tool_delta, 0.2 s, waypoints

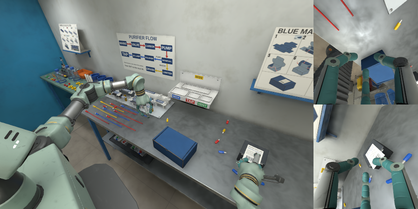R 399 629 368, 60 34 72, -22 94 -26, 40, tips 0 -28 147, 24 14 147, -24 14 147. L -113 614 729, 15 98 -14, 68 0 74, 46, tips 0 31 146, 27 -15 146, -27 -15 146. Base. Camera 784, -5 59 80, 100 8 0

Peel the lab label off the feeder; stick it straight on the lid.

R501511510500500500501t500500500i500500500m500500500 L500500500500500500501t500500500i500500500m500500500 B500500500
